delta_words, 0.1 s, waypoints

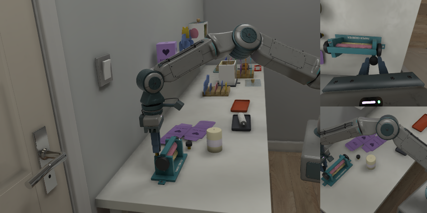R -48 434 955, 1 100 0, -15 0 -99, 24. Base. Camera 543, -3 30 96, 100 8 0

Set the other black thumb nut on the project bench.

R left 2 up 2 ccw 12 tipleft 1 close 24 B500500500
